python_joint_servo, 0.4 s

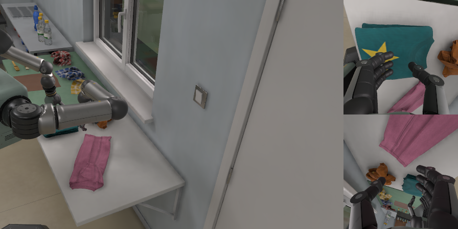R joints 88 25 -99 107 -61 -19 -8, 539 8 931, 30 27 -91, -95 11 -28, 69, tips 0 -44 145, 23 43 146, 0 43 147, -23 42 147. L joints 88 54 -110 108 -63 -12 -56, 504 275 854, 13 -4 -99, 94 -31 14, 33, tips 0 26 145, 23 -25 147, 0 -25 147, -23 -24 147. Torso joints 766. Base. Camera -410 -1227 2049, 68 49 -55, 64 -75 12
right.servo_j([1.536, 0.433, -1.727, 1.859, -1.073, -0.340, -0.147])
right.gripper.move(0.069)
right.move_thumb(0.000, -0.044, 0.145)
right.move_index(0.023, 0.043, 0.146)
right.move_middle(0.000, 0.043, 0.147)
right.move_ring(-0.023, 0.042, 0.147)
left.servo_j([1.542, 0.935, -1.919, 1.887, -1.103, -0.213, -0.979])
left.gripper.move(0.033)
left.move_thumb(0.000, 0.026, 0.145)
left.move_index(0.023, -0.025, 0.147)
left.move_middle(0.000, -0.025, 0.147)
left.move_ring(-0.023, -0.024, 0.147)
torso.move(0.766)
base.move(0.000, 0.000, 0.000)

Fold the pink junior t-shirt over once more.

right.servo_j([1.680, 0.459, -1.779, 1.832, -1.237, -0.138, -0.317])
right.gripper.move(0.070)
right.move_thumb(0.000, -0.045, 0.145)
right.move_ring(-0.023, 0.043, 0.147)
left.servo_j([1.541, 0.934, -1.920, 1.886, -1.102, -0.213, -0.979])
left.move_index(0.023, -0.024, 0.147)
left.move_middle(0.000, -0.025, 0.146)
left.move_ring(-0.023, -0.024, 0.146)
